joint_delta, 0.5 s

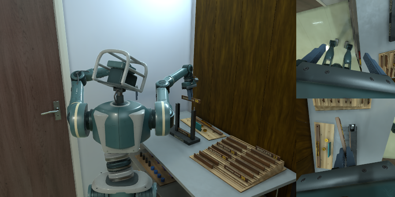R joints 105 -2 87 45 71 104 92, 544 -451 319, -14 -12 -98, -67 75 1, 7. L joints 120 11 -92 83 -61 97 -106, 416 -11 369, 0 0 -100, 0 -100 0, 110. Torso joints 400. Base. Camera -1221 -121 918, 95 -2 -32, -2 -100 -1

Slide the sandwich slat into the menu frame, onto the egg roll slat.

R469500513470526491637493 L500500500499500500500500 B500500500
